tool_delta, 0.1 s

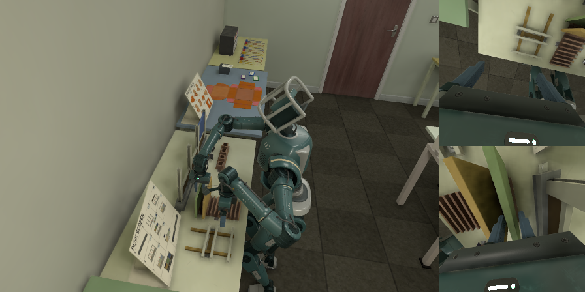R -49 1220 1266, 0 100 0, -99 0 16, 29. L 73 990 893, 0 100 0, 16 0 99, 110. Base. Camera 1342, 3 58 81, 100 -5 0

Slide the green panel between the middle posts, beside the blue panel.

R500500499500500500471 L500500500 B500500500
